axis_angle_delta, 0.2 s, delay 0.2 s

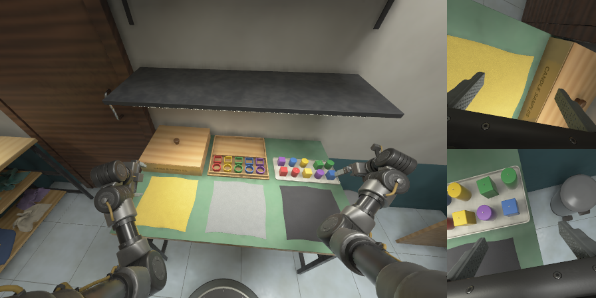R 565 -564 903, 41 -4 -91, -9 -100 0, 110. L 541 355 902, 48 0 -88, 88 0 48, 110. Base. Head 0 46. Camera 133 0 1515, 70 0 -72, 0 -100 0

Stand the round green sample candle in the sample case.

right position: -0.1 0.0 0.1; rotation: -0.18 -0.98 -0.06 0.1
left position: -0.1 0.0 0.1; rotation: -0.07 -1.00 0.05 0.1
base: 8.5 0.0 0.1
head: 0.0 0.1
